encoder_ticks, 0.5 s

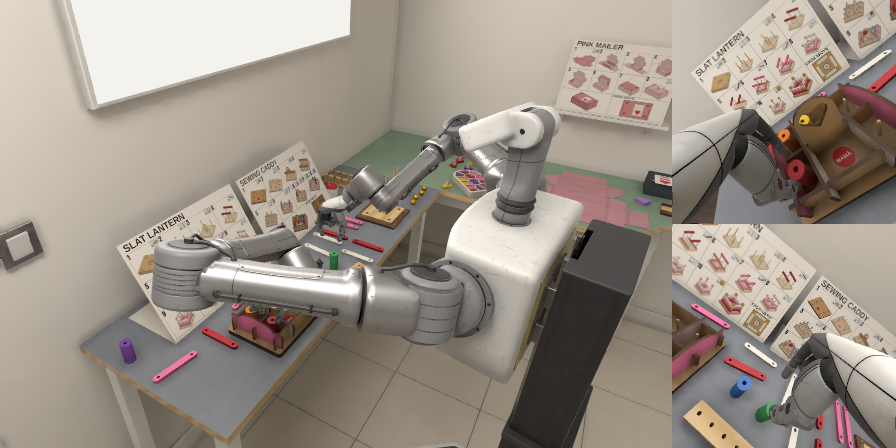R joints 77 65 -93 128 38 -62 90, 608 -173 952, -1 0 -100, 99 13 -1, 26, tips 14 21 134, 16 81 136, 7 47 80, -11 44 71. L joints 85 56 -96 120 -135 72 -77, 546 160 896, 0 1 -100, -99 -13 0, 24, tips 14 -23 134, 17 -78 135, 7 -47 80, -11 -43 72. Torso joints 728. Base. Camera -120 757 1720, 52 -68 -52, -79 -61 2
2920,2788,993,3500,2481,1339,3066,26,14,21,134,16,81,136,7,47,80,-11,44,71,3018,2683,957,3418,512,2868,1176,24,14,-23,134,17,-78,135,7,-47,80,-11,-43,72,728,0,0,2048

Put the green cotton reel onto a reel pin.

2863,2798,969,3449,2411,1397,3063,28,14,21,134,16,81,136,7,47,80,-11,43,71,3066,2842,942,3349,618,2723,972,24,13,-23,134,17,-78,135,7,-47,80,-11,-43,72,726,0,0,2048
